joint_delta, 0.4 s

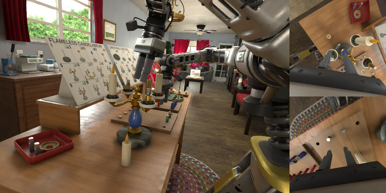R joints 95 64 -103 116 -92 81 -117, 391 -272 112, 0 0 -100, 19 98 0, 38. L joints 127 20 -107 108 -69 84 130, 393 59 270, 18 13 -97, 75 -66 6, 38. Torso joints 381. Base. Camera 186 566 340, 34 -91 -24, -93 -36 7

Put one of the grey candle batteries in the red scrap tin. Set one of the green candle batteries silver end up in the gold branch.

R472577481562457477529500 L481349511344435515357500 B500500500
